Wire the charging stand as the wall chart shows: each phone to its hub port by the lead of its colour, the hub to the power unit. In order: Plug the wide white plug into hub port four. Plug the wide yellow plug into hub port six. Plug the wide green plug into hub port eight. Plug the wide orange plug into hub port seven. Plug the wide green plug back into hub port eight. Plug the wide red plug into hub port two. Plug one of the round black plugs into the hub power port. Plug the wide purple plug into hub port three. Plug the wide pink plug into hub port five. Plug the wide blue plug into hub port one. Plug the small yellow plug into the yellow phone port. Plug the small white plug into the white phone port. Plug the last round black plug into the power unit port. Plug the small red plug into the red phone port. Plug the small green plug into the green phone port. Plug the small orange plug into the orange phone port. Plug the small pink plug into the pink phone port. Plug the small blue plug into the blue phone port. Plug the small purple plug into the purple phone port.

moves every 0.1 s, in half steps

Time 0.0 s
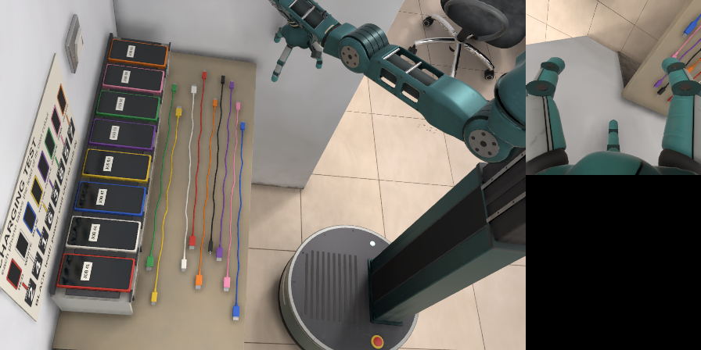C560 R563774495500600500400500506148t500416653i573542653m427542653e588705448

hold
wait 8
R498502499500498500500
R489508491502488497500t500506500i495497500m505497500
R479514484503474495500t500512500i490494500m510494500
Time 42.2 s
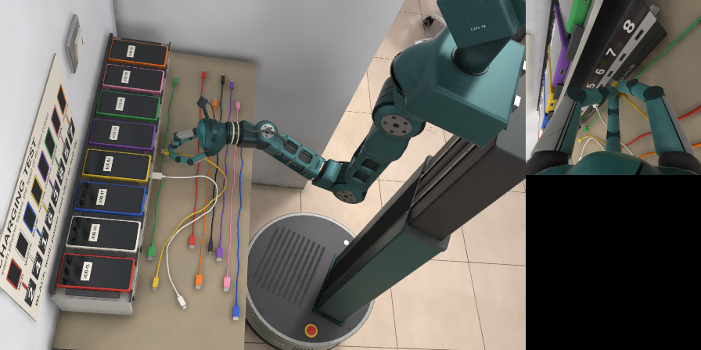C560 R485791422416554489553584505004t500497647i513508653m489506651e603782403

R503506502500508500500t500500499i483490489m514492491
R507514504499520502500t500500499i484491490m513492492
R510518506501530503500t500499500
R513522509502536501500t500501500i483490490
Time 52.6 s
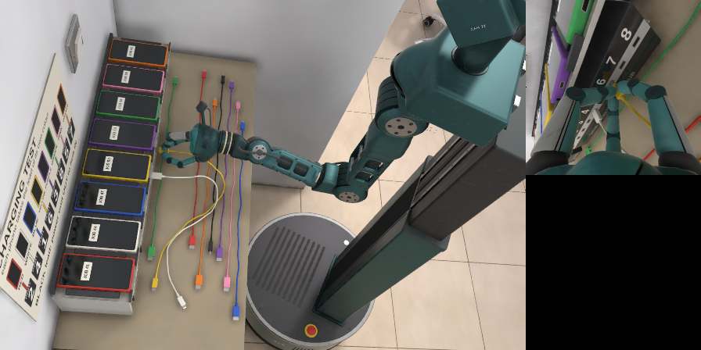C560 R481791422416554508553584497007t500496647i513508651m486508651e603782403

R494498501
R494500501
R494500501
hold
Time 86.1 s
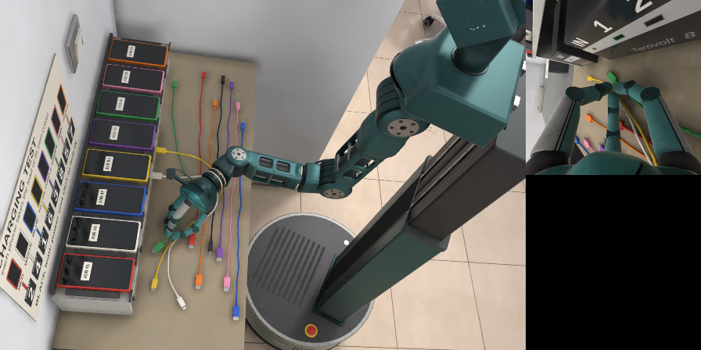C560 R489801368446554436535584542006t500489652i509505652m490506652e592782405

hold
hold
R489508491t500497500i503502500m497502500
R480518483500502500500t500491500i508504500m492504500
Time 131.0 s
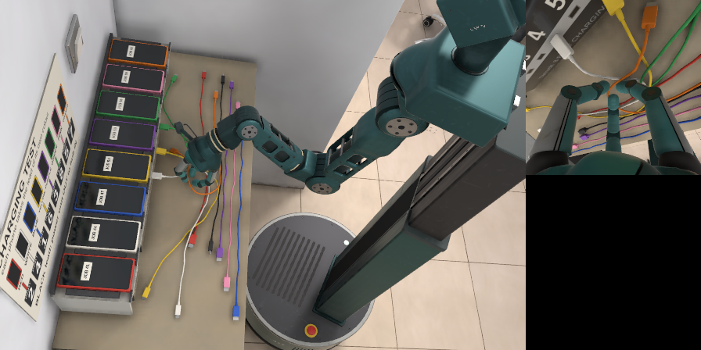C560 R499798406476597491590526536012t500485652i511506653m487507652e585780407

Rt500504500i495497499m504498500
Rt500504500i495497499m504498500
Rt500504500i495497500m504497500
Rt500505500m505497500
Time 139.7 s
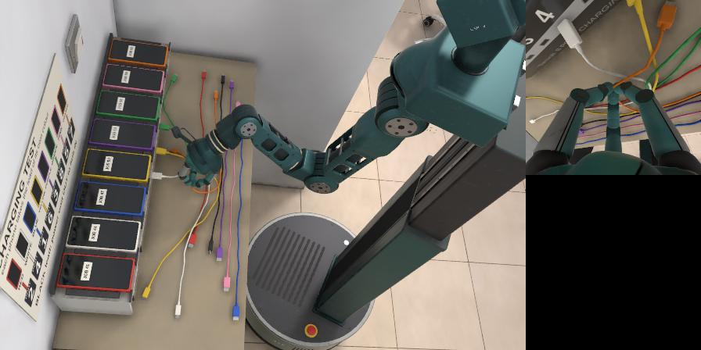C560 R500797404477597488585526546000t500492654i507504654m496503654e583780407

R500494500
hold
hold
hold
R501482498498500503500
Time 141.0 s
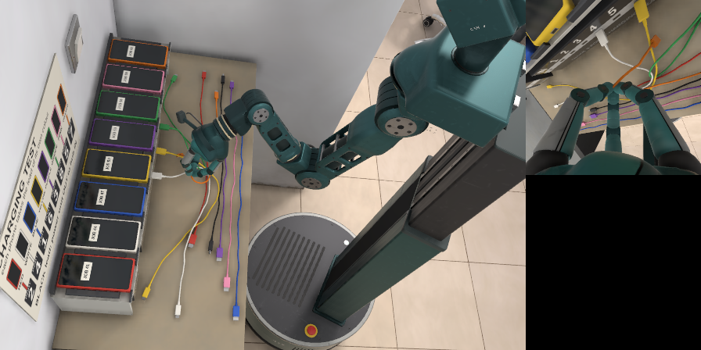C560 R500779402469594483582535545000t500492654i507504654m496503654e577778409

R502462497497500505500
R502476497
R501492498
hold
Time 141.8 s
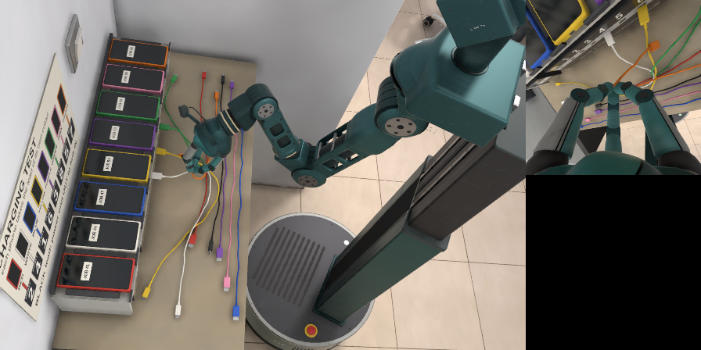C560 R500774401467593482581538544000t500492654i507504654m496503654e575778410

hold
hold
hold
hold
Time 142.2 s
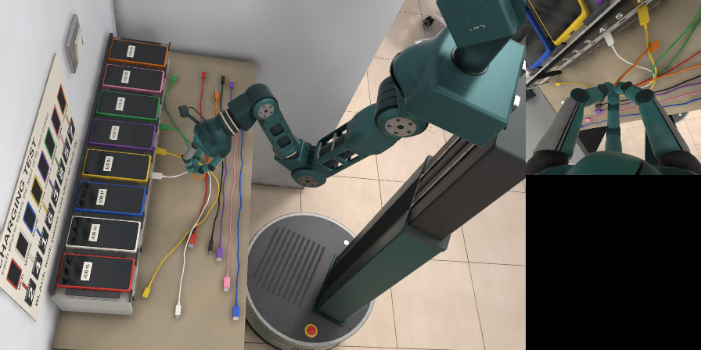C560 R500774401467593482582538544000t500492654i507504654m496503654e575778410

hold
hold
hold
hold
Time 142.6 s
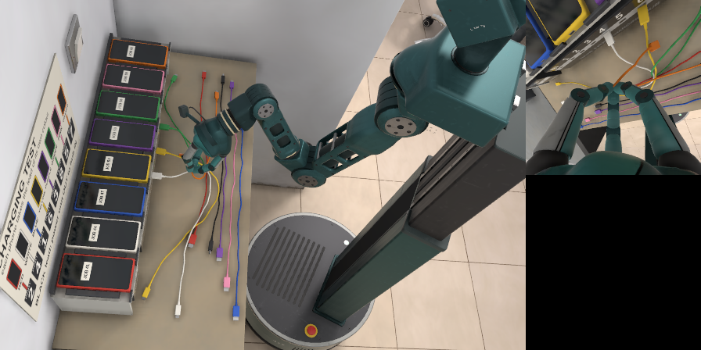C560 R500774401467593482582538544000t500492654i507504654m496503654e575778410

hold
hold
hold
hold
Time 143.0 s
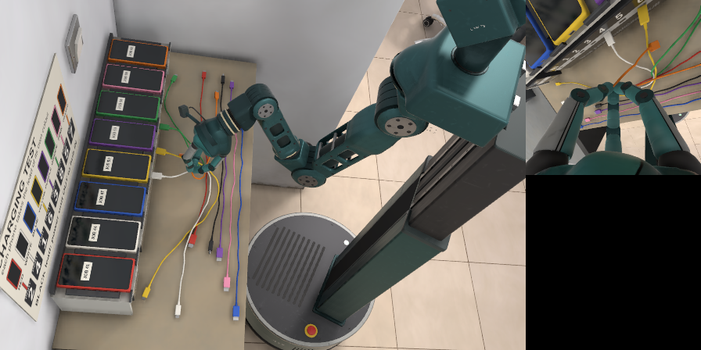C560 R500774401467593482582538544000t500492654i507504654m496503654e575778410

R499482497502494501500
R502464494502488501500
R504458483499478502500
R506464475498468503500
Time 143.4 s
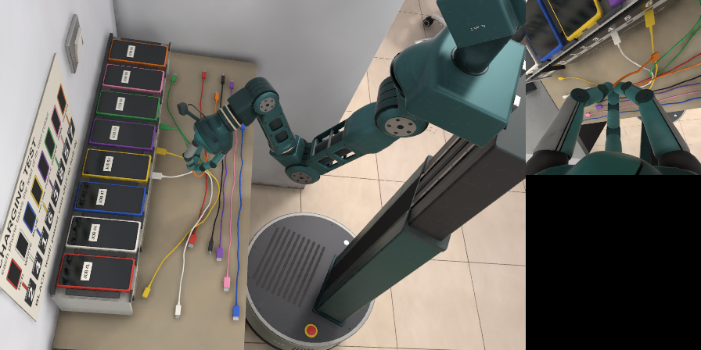C560 R501768399468592479577538551000t500492654i507504654m496503654e570776411

R506476473498466503500
R504488472497470501500
R502494471497474501500
R503496469499474502500
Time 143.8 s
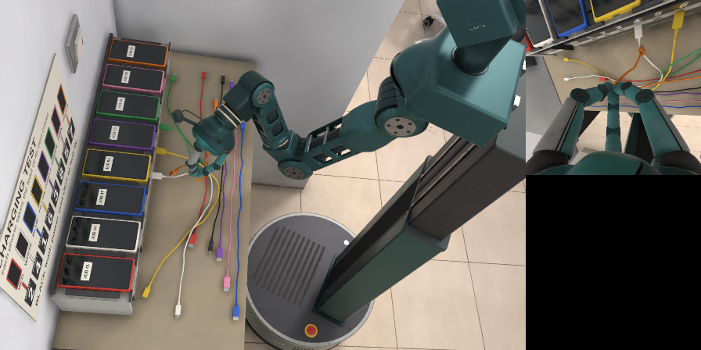C560 R502765393472592471563540567000t500492654i507504654m496503654e565773412

R503498469496474502500
R503502469496474502500
R503506469497474501500
R503508469497474501500
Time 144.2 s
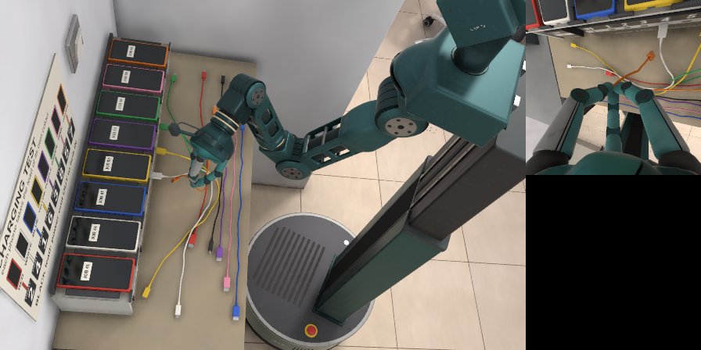C560 R503765386477591464548542577000t500492654i507504654m496503654e563773412

R502512471497476501500
R501514472497478501500
R500516474497476501500
R500518474499476502500
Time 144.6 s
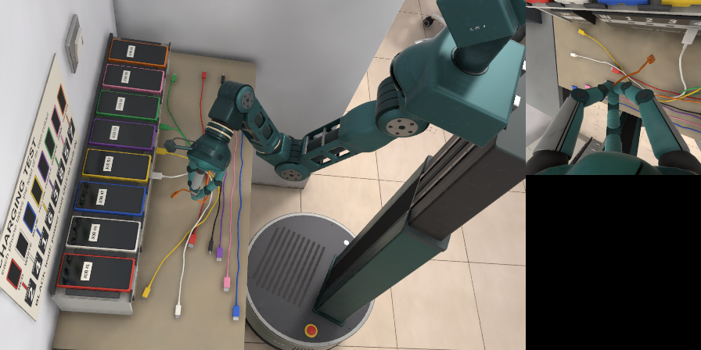C560 R503768380484590459534544583000t500492654i507504654m496503654e563772410

R497528475499474502500
R499538476500470500500
R499540483500474500500
R501532491500484500500
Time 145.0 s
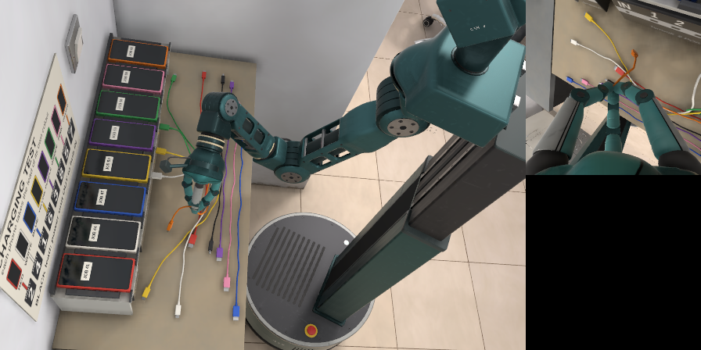C560 R503775375492590457516544588000t500492654i507504654m496503654e562772409

R502518497498492499500
hold
R499500502
hold
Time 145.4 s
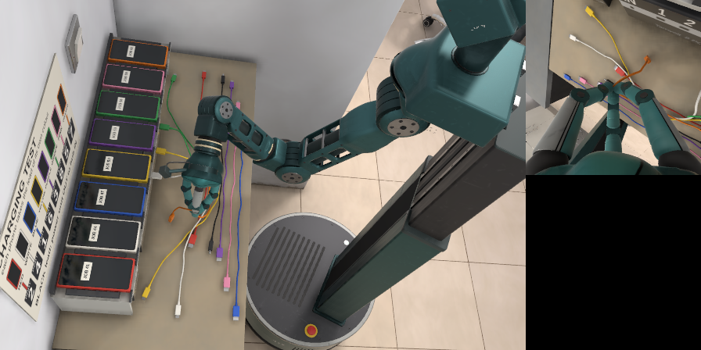C560 R503777374494590456513545589000t500492654i507504654m496503654e562772408

hold
hold
R512510496502500501500
R522522492
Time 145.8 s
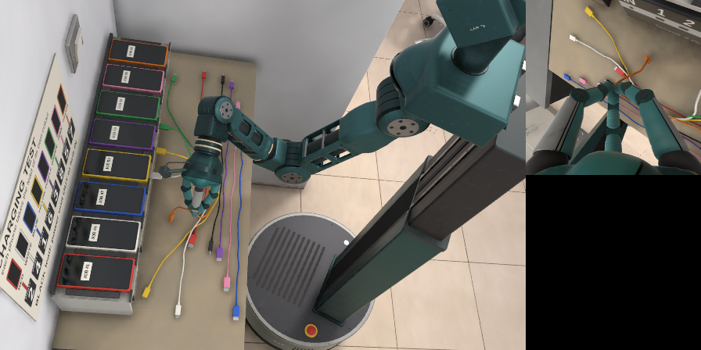C560 R504778374493590456513544589000t500492654i507504654m496503654e563773408

R530532491502498501500
R531538492
R531546496500496500500
R529550502500494500500
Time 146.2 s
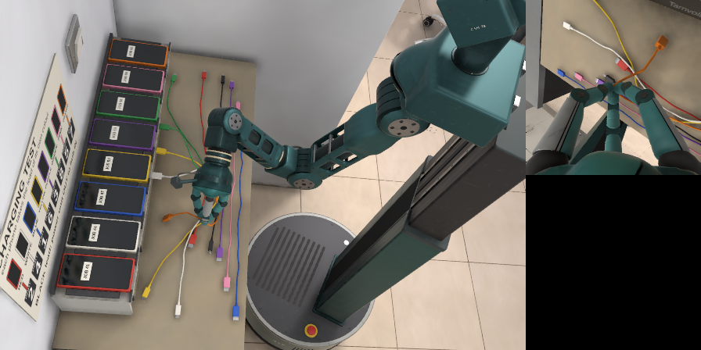C560 R510786373494590457511544589000t500492654i507504654m496503654e572777407

R526550512500494500500
R524548518500496500500
R520544527
R517536537
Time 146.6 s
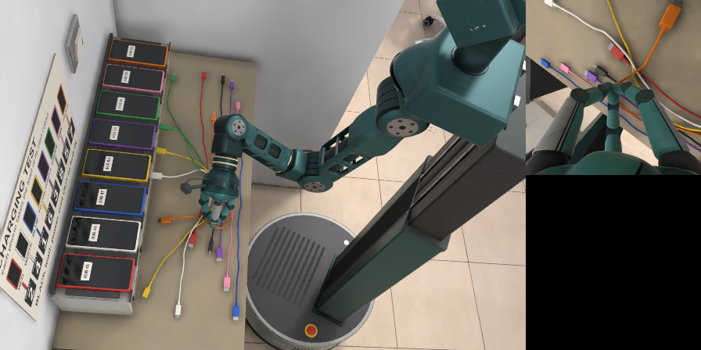C560 R516797376495590457509544589000t500492654i507504654m496503654e580779407

R511528545
R508522550
R505514551
R503506547
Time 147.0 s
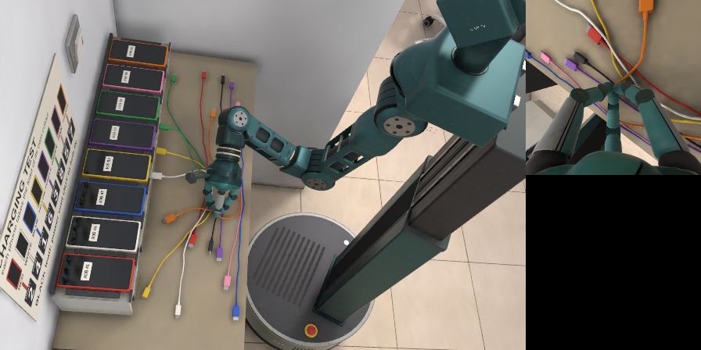C560 R518801386495590456509544589000t500492654i507504654m496503654e582780410

R499502538
R500500526
R500500514
hold
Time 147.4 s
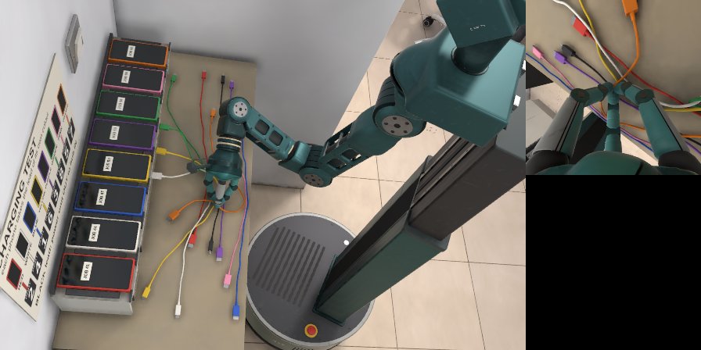C560 R518802393495590456509544589000t500492654i507504654m496502654e581779412

hold
hold
hold
R496502502i488493493m510494494
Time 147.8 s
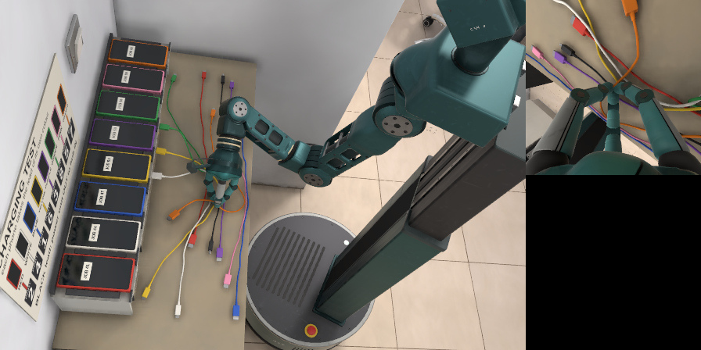C560 R518802393495590457509544590000t500492654i507504654m496502654e581779412

R491504503499502497500t500504497i494496495m504498496
R490504505499504497500t500497498i502501497m495503498
R491502503500506500500t500492499i507504498m491505499
R492502505t500492499i508504499m490506500
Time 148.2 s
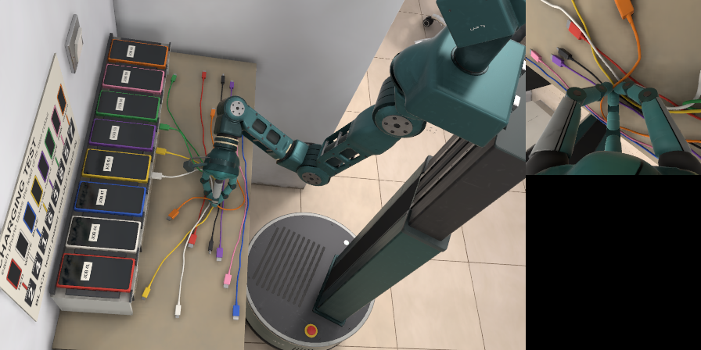C560 R516802393495590457511544589004t500488652i509505652m492504652e579779412

R496500502500504500500t500493500i507504500
R497494501497506501500t500498500i503502501m497502501
R497490501494506501500
R494482501489512502500t500501500i499500500
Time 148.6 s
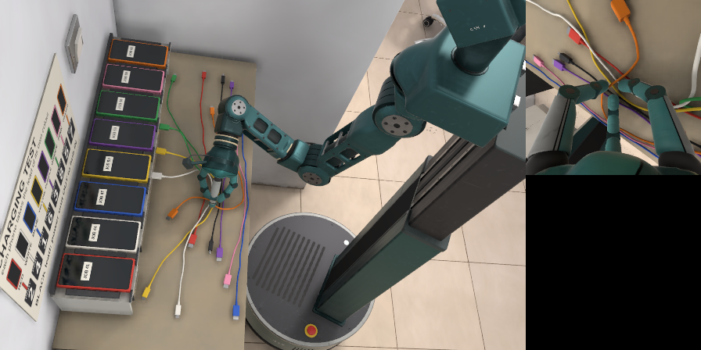C560 R515801394493589455514545588018t500483653i515509653m486508653e580779412

R491474499484520502500
R488472500481528504500
R485474497481528507500
R489484498487518506500
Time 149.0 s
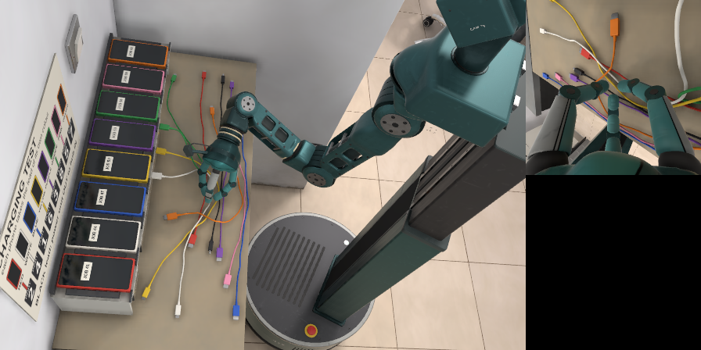C560 R512796393481582446528557577017t500483653i515508653m486508653e584780412

hold
hold
hold
R500492493492512505500t500505500i495497500m504497500
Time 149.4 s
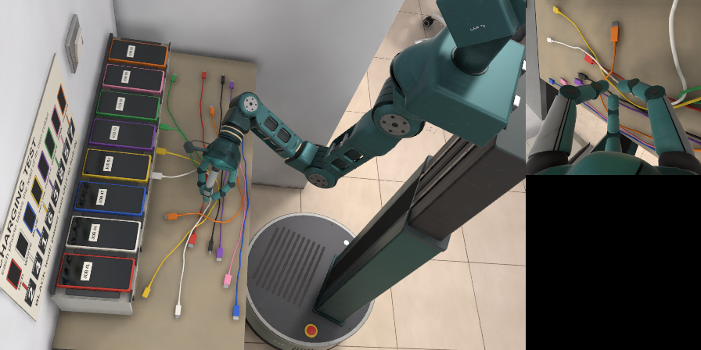C560 R511795393479581445529559575017t500483653i515508653m486508653e585780412

R498486484486524510500
R495484478479534515500t500501500i499499500m502499499
R491484473473542516500t500506497i492496496m509495495
R490490472473546516500t500501500i499499500m501499500
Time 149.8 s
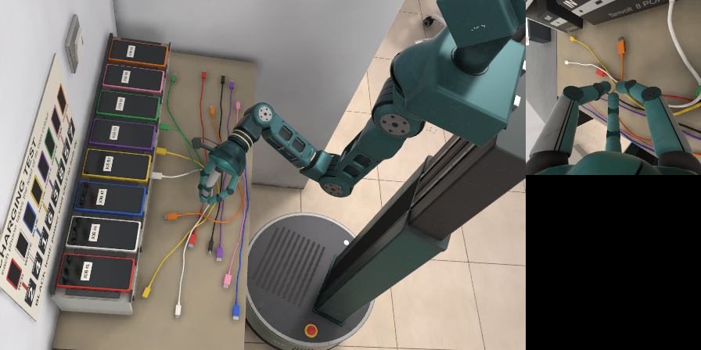C560 R509791389459570441539572558008t500487652i510506652m490506652e598782406

R486498474476546515500m500500501
R481504481480544516500
R480510487485542512500
R481516493492540509500
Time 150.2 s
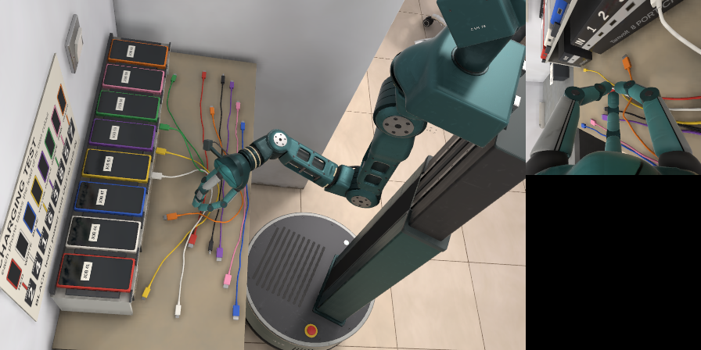C560 R505791385434556450546583532006t500488652i510506653m491505653e614782400

R483520496497538508500
R491524503501534506500
R494526506503528502500
R486528500502516501500
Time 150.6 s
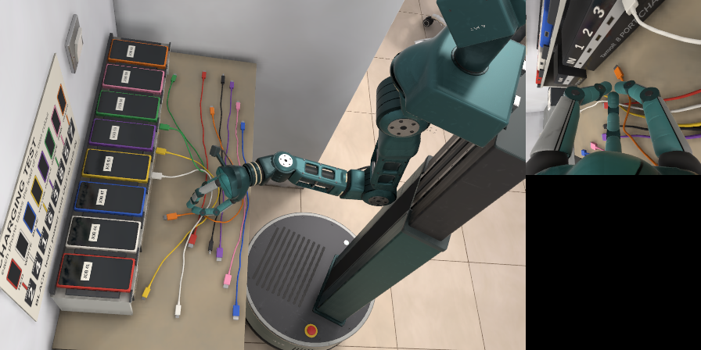C560 R502796385422554467550584520006t500488652i510506653m490505653e622780402

R477530495500506500500
R481520497
hold
hold
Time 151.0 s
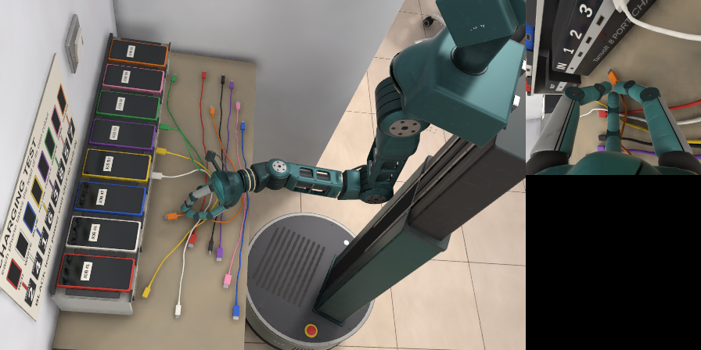C560 R499801385421554469550584519006t500488652i510506653m490505653e619781403

hold
hold
R490498494500502500500t500498500i503501500m497502500
R479498489t500492500i507504500m492504500
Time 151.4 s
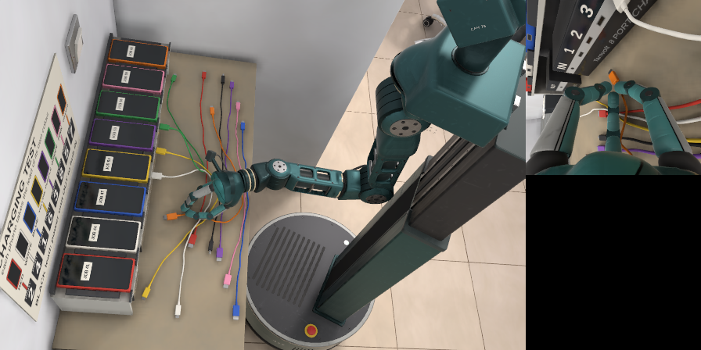C560 R498800384421554470550584519007t500488653i510506653m490506653e619781403

R474496488500502500500t500491500i508505500m492505500
R473498490
R476498489
R479500491
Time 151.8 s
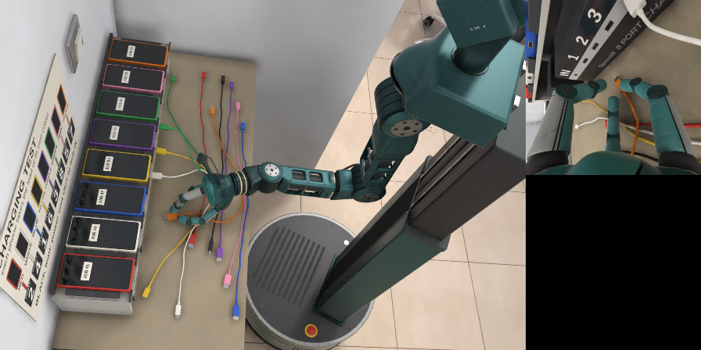C560 R493800382421554470550584518024t500479652i518510653m482510653e613782404

R483504494
R488510497
R494512498
R497514501
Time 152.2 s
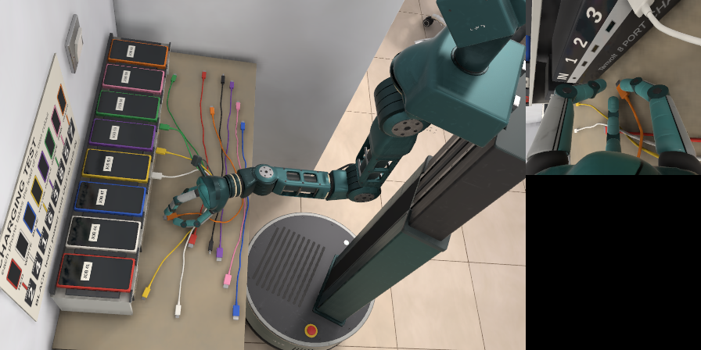C560 R490801381421554470550584518025t500479653i518510653m482510653e611782404

R498512499
R498512499
R500512500
R500512500
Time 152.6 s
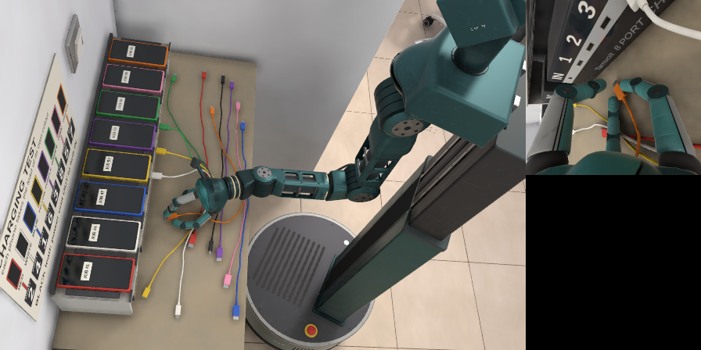C560 R490803381421553470550585518024t500479653i517510652m482510652e610782404

R500512500501502498500
hold
Ri502501501
Rm498501501
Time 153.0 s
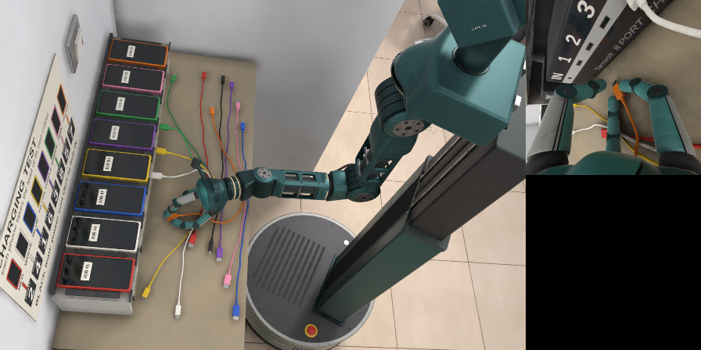C560 R490804381420553471550585518023t500479653i516509652m483510652e610782404

Rt500503500i499500501m501500501
R500512500t500505500i497498501m503498501
Rt500505500
R500514500t500505500i501501500m498501500
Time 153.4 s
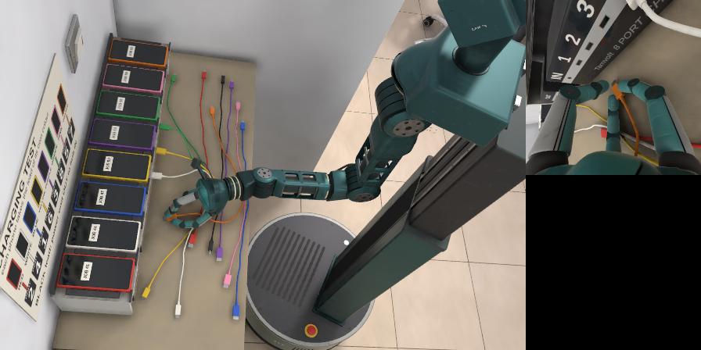C560 R490804381420553471550585518017t500484653i515508653m485509653e610782404

Rt500502499i497499499m502499499
R500516500t500506497i491495496m509495496
Rt500509495i485492493m515492493
Rt500512494i482489490m518489490
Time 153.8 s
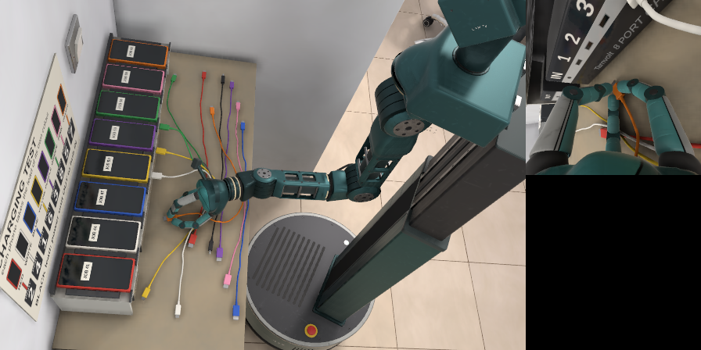C560 R490804381420553471550585518010t500492649i513508652m486508652e610782404

R499516502t500508496
hold
R499514502m518490490
R499510502i482490490
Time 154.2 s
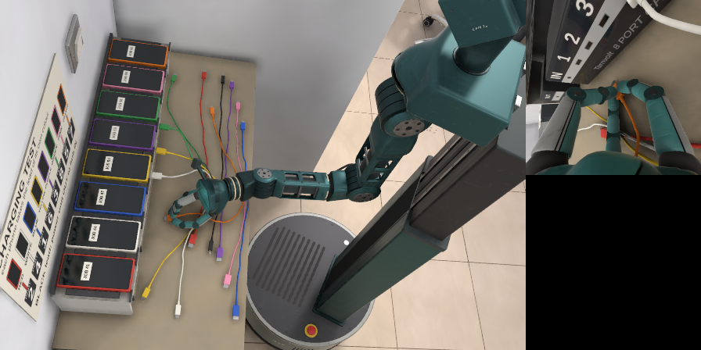C560 R490804381420553471550585518006t500498646i513508652m487508652e610782404

R499504502501500498500
R499500502
R499494502
R499490502
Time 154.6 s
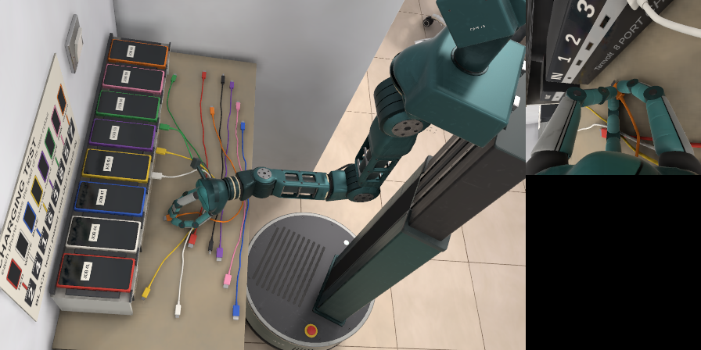C560 R490803381421554471550584519006t500498646i513508652m487508652e610782404

R502484501
R502472501
R500464500
R498472499
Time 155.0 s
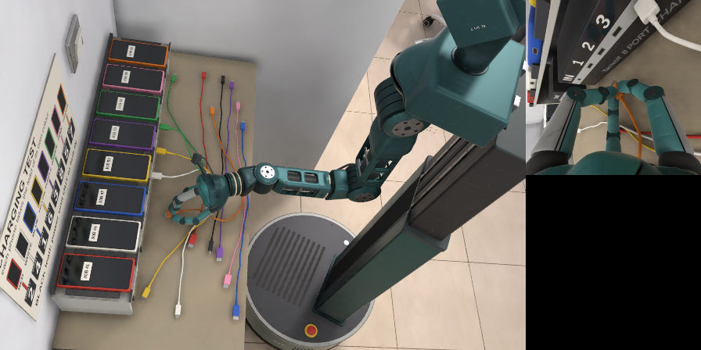C560 R490798381421554471550584519006t500498646i513508652m487508652e611782404

hold
R500498500
hold
R501496503
R506474509500504504500
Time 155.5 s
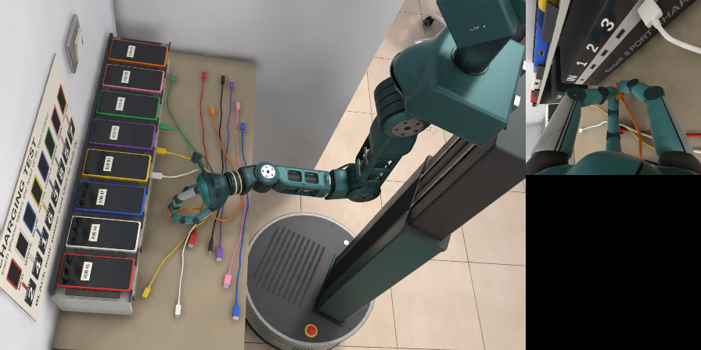C560 R490797381421554471550584518006t500498646i513508652m487508652e610782404

R511450516499510509500
R510438528499518509500
R507440538496522509500
R499460542496526509500
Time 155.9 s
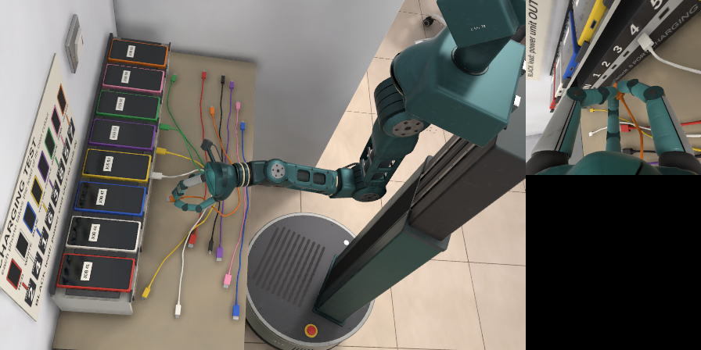C560 R492785387415548480547588512006t500498646i513508652m487508652e614782404

R493480543497526508500
R492492531498518506500
R495502523500514504500
R496508521499512502500
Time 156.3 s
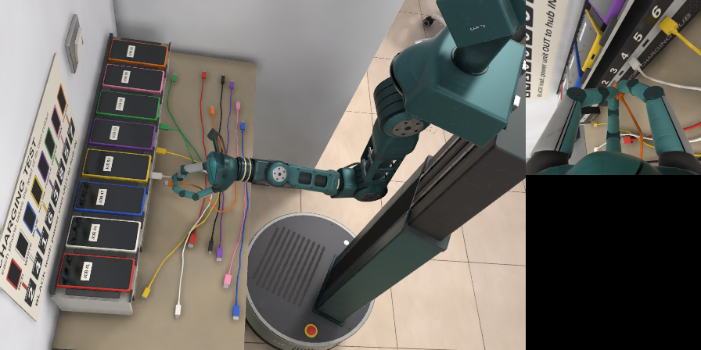C560 R490782394410544492543590504006t500498646i513508652m487508652e615781404

R497508519498510503500
R495506523500510507500
R492512528501512510500e498502499
R489518531501510510500e495490497
